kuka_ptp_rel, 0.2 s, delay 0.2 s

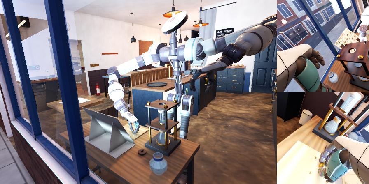R joints 73 50 -104 100 102 -29 -57, 511 -126 755, 0 5 -100, 5 100 5, 12, tips 23 45 151, 33 79 154, 9 77 153. L joints 33 109 -39 128 129 -21 -40, 487 393 1155, 19 -17 -97, -74 63 -26, 68, tips 21 -14 153, 34 -102 155, 9 -102 154. Torso joints 554. Base. Camera 1310 658 1338, -73 -65 -22, -65 76 -6

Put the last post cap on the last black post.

R: PTP_REL {A1 3.64, A2 0.63, A3 -0.21, A4 4.45, A5 -2.29, A6 -1.86, A7 5.01}
R: GRIP(0.0)
L: PTP_REL {A1 -0.19, A2 -0.02, A3 0.18, A4 0.00, A5 -0.13, A6 0.02, A7 0.16}
L: GRIP(67.9)
